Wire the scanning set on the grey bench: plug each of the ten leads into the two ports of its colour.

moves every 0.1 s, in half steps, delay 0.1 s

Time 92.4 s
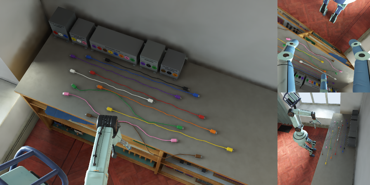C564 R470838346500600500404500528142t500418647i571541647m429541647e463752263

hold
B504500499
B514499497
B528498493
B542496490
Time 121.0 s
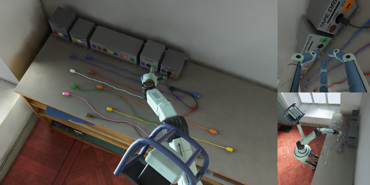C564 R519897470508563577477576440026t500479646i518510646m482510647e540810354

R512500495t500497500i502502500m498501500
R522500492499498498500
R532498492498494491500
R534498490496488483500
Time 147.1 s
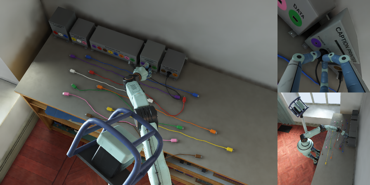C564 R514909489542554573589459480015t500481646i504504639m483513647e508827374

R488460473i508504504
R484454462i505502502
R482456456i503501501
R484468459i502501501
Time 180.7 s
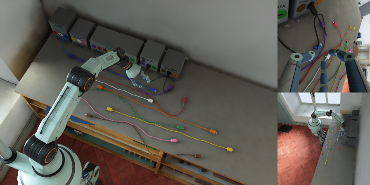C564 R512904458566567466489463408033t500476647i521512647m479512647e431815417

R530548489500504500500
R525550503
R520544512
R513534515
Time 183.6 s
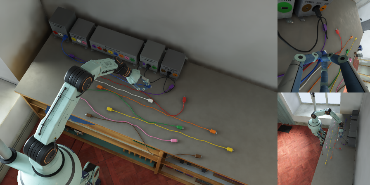C564 R511904456574565484512463408006t500486645i501501639m487510646e431806413

R445492534500464497500m523484484
R445496534499462498500
R445498537500462500500
R447498536502462499500t500519489i489493492m524483482
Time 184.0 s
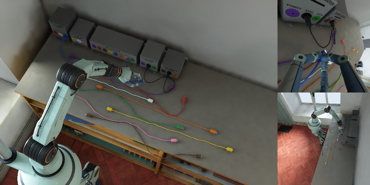C564 R500902464577564505537462415006t500486645i501501639m487510646e424797412

R447498536500462497500t500518490i490494493m523484483
R448498535500462497500
R448498535502464499500
R447498536502462499500
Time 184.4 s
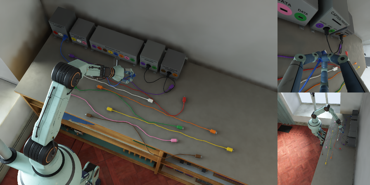C564 R488902473573562527559462428006t500486645i501501639m487510646e420793411

R450498536500462497500
R450498536500462497500
R447498536500462497500
R448498537502462499500
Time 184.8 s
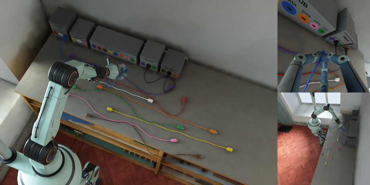C564 R476901481564561547575461447006t500486645i501501639m487510646e417790410

R450498536500462500500t500520488i487492490m526482480
R451498538500462497500t500523486i485491487m529480476
R452500539500462497500t500525484i482489484m531479473
R455506542500460497500
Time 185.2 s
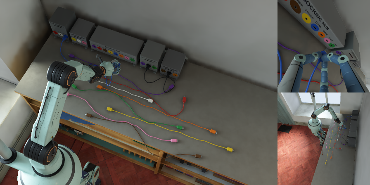C564 R465901490550560563586460470005t500486645i501501639m488510646e416789410

R463512546502462499500
R477524547502470499500
R491532549500478500500
R499528537500488500500
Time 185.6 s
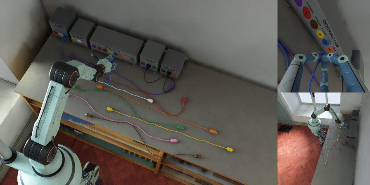C564 R457905500533559574591459492005t500486645i501501639m488510646e417793412

R504518520
R502508509t500523486i485491487m529480476
R501504502t500517490i491494493m523484483
hold
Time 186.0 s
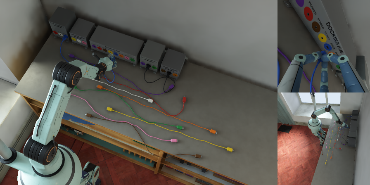C564 R458908504531559575591459495005t500486645i501501639m488510646e419798415

hold
R502500509504504499500i490494493
R501502517507510499500
R502504519507512502500
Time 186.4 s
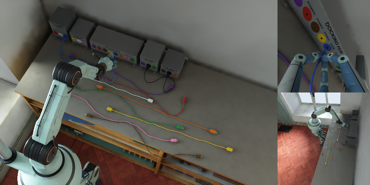C564 R458908505533557575591459492006t500486645i501501639m488510646e419799415

R503504516506512501500
R503504513
R503504510
R505502506501500502500
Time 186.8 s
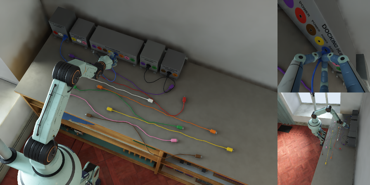C564 R459909509537555575590459485006t500486645i501501639m488510646e417802418

R504504502
R506504501
R504504502
R500502503
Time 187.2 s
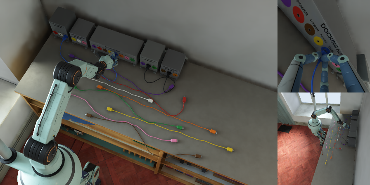C564 R460910509537555575590460485005t500486645i501501639m488511646e418803418

R497498505
R501498507t500520488i488493491m525481480
R504500507t500523486i485491488m528479476
R505502509t500525484i483490486m530478473
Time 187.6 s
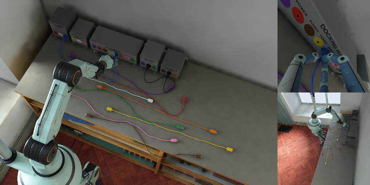C564 R460910510537555575590460485005t500486645i501501638m488510646e418803418

R506502513
R506502513
R507502515i484491487
R507502515
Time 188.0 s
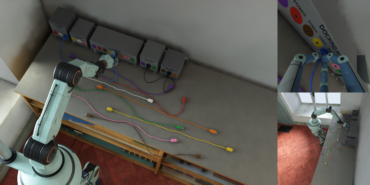C564 R460910511537555575590460485005t500486645i500500638m488510646e418804419

R505502516
R507502518
R508502519
R508502519
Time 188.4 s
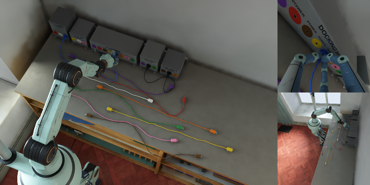C564 R460910512537556574591460485004t500486645i500500637m487510645e418805419

hold
R508504519
hold
R507504518t500519489i488493491m525484482
R502502509t500507497i496497497m509494495
R500500500t500499500i501500500m499500500
R500500500t500497500i503501500m498501500
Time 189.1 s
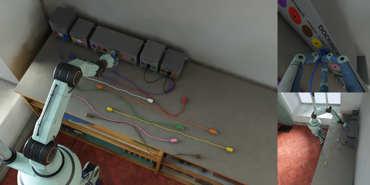C564 R460910512537556574591460485005t500486645i500500637m487510646e418804419

R500498500
R499490496
R497478490
R490460475500498500500
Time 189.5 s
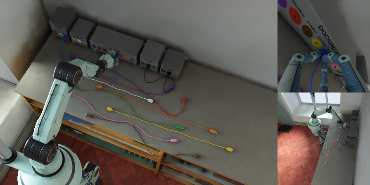C564 R460909511537555575590460485010t500483645i502501637m485512646e418803418

R481450461499492498500t500496500i509506504m496501500
R472456463499480498500t500494501i513508507m495501501
R466470474496470498500i514508507
R463486486496466498500t500497501i510506505
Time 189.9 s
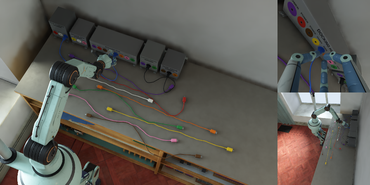C564 R456900505532555577591459492020t500479645i509506641m482512646e417793412

R459494495496464498500t500498501i507504503m498500500
R457498501496464498500
R457500504496464498500
R457502507497462500500
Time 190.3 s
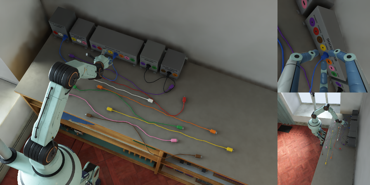C564 R447898503512557581589458516032t500476647i520512646m479512647e418790409

R458504509497462500500
R458504509496462498500
R458504509496464498500
R456502510496464498500
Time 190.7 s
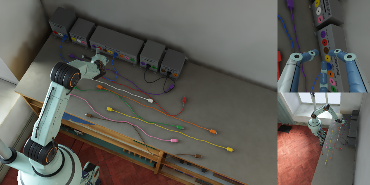C564 R437898505491559580581458541032t500476647i520512646m479512647e419791409

R455504508496464498500
R455504508496462498500i501500500
R458504509497464500500
R458504509497464500500
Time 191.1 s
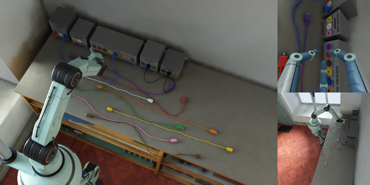C564 R427899506471562573566458562033t500476647i521512646m479512647e420794411

R456504510496464498500
R458504511496464498500
R458508511496462498500
R459512510497464500500
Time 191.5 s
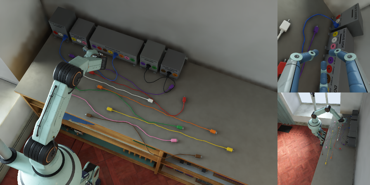C564 R417900508453564561547459579033t500476647i521512646m479512647e420798415

R459514510497464500500
R460518512496464498500
R462524513497464497500
R465532514499470498500
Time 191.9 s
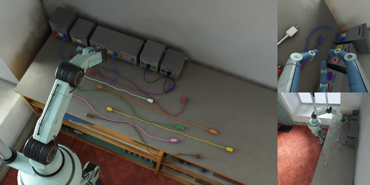C564 R408903510439566544523462589033t500476647i521512646m479512647e419807420

R469540513497476500500
R478536508497484500500
R488524505
hold
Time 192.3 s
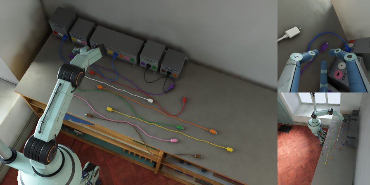C564 R401911512433567531506463593033t500476647i521512646m479512647e418820425

R498502501
R500500500
hold
R497500503
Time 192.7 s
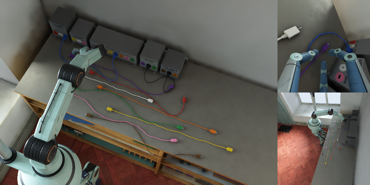C564 R400912512433567531505463593033t500476647i521512646m479512647e418821426

R480502511501498502500
R464506519503494503500
R457514523503494503500
R458520524503494503500
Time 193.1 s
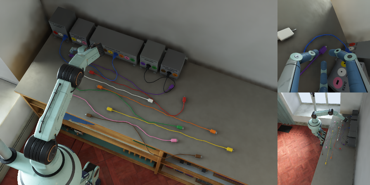C564 R395913515431566529503462593033t500476647i521512646m479512647e416823427

R471524516
R484528508501498502500
R494522502
R498516501
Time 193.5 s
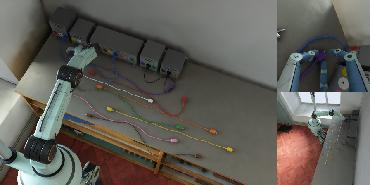C564 R389918518429565528502462592033t500476647i521512646m479512647e413830430

R501510502500500500500
hold
Rt500510501i490495500m510494500
hold
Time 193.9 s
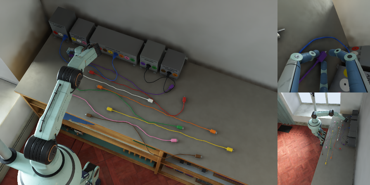C564 R389919518429565528502462592031t500478646i521512646m480512646e413832430

Rt500503501i495497500m504497500
Rt500507495i489493493m512491492
Rt500516489i479488484m524483481
Rt500520487i476487481m527481478
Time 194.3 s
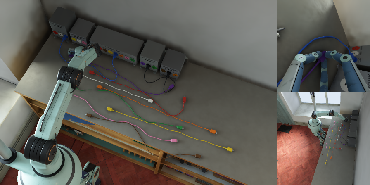C564 R389919518429565528502462592012t500486645i508505643m487511646e413833430

Ri485492489m523481481
Rt500522486i486492489m527479476
Rt500523485m529478474
Rt500523484i487492491
Ri488493492m529477473
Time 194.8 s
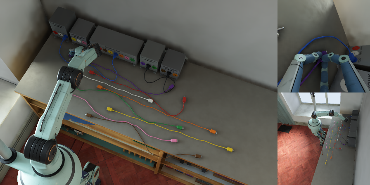C564 R389919518429565528502461592006t500486645i502501637m487510646e413833430

R500498500i489493493
R500490500
R500476500500504500500t500521487i492495496m526477476
R502460499500514500500t500516491i499499501m520480483
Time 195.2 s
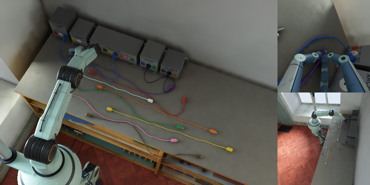C564 R389918518429565528502462592005t500486644i501501637m487510646e413832430

R505456496500524500500m520479483
R506462495501532502500i499499501
R511470494503536500500m519479482
R513474494503536500500
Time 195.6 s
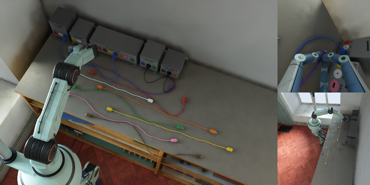C564 R391910518436564542520461590007t500486645i503502639m487510646e412818427

R516476492501538502500
R519482492501536502500t499517490m519478482
R522484492502536499500
R524488491502538499500
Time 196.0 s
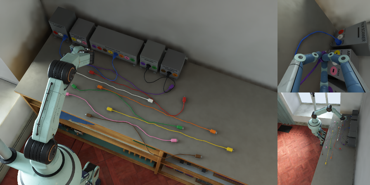C564 R395905517449563559544460580007t500486645i503502639m487510645e410805422

R525488490501538502500
R526492491501538502500t499518489i498499500m519478482
R525494493503538500500
R525496493503538500500
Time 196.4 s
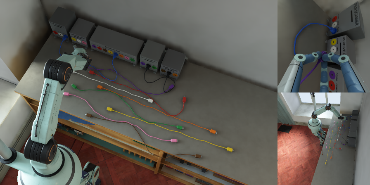C564 R401903515468562572565459564007t500486645i503502640m487510645e408797418

R525496493501538502500
R525500493501538502500
R525500495503538500500t499519489i498499499m519477481
R526500497503538500500
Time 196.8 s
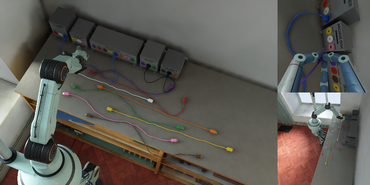C564 R407902514489560579580459543007t500486645i504502640m487510645e405793416

R527500498501538502500t499520487i497498498m521476479
R527504498501538502500t499520487
R527506501503538500500t499523485i494496496m524474476
R525508505503538500500t499525483i491494493m526473472
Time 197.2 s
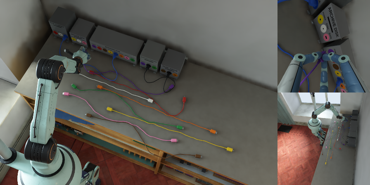C564 R414903513511560580589459519007t500486644i504502640m487509645e401792417

R526516513501536502500t499526482i490494493m528473471
R526526520500530500500
R522528523500520500500t499524484i491494494m528472471
R514520520
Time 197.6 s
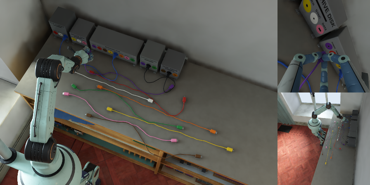C564 R420907516529559575591459497006t500486644i503502640m487509645e398797420

R506512511t499519488i498498499m522474477
Rt499517491i502501502m519476481
Rt499520489
Rt499520488
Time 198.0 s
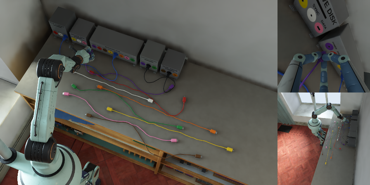C564 R421909518530559575591459495008t500485645i504502640m487509645e398801423

Rt499520488i500499500
R504500505503500500500
R507502515506500501500
R508504519
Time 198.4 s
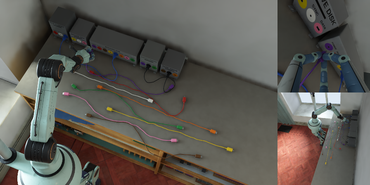C564 R421909519530558576591459495008t500485645i505502641m487509645e398801423

R508504519503500500500
R508502516503498500500
R507502512503498500500
R505502509
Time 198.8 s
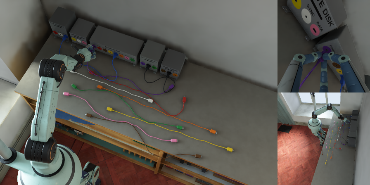C564 R423910523530556577591460494008t500485645i505502641m487509645e399804424

R504502507
R504502507
R504502507
R503500510t499521487i497498498m521476480
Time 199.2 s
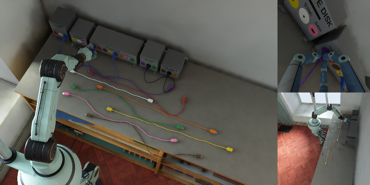C564 R424910525529556577591460494008t500485644i505502641m486509645e400805425

R505500512t499524485i494496496m524475476
R506500513t499526482i491494493m527473472
R507500515t499526482i490494492m528473471
R507502518t499524485m527473473
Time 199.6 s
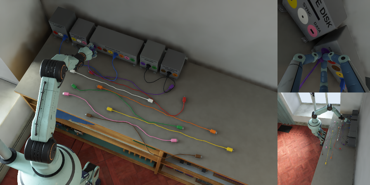C564 R424911526529556577591460495007t500486644i504502641m487509645e400806425

R507502518t499524485m526473473
R507502515t499524485i492495495
R508504519
R509504521t499525484
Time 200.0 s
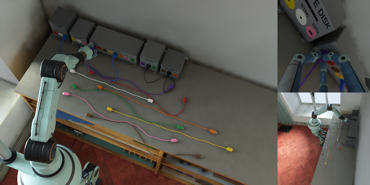C564 R425910527529557577591460495007t500485644i503501639m486508644e400807425

Rt500524485i483491484m531483476
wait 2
Ri484491486m530482476
R508504519
R506504521i485492489
R509502521
R512502518
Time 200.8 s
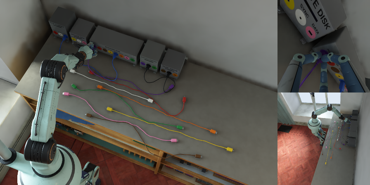C564 R425910527529557577592460495006t500486644i501500636m486509644e400807425

R515504519
R515508519
R511510520
R506510521
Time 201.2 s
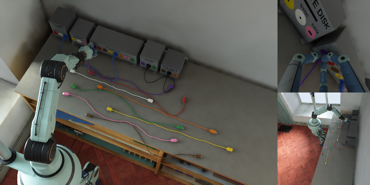C564 R425910527529557577591460495006t500485644i501500636m486508644e400807425

hold
R509508521
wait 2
R505504509t500513494i492496495m517490490
R500500500t500501500i499500500m501500500
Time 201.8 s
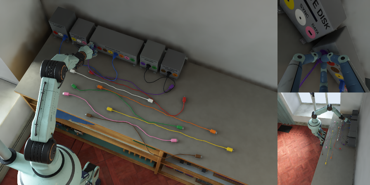C564 R425910527529557577591460495006t500485644i501500636m486508644e400807426

R500500500t500499500i501500500m499500500
R501498502
R500490497
R497478490
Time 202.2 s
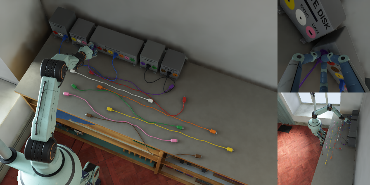C564 R425910527529556577591460494009t500483645i502500637m484509645e400806425

R490462475500502500500t500502499
R489450458500504500500t500497501i513509509m498501501
R509454441498510501500t500505499i503503505m508495497
R537466431498516501500t500501502i509507507m501500502
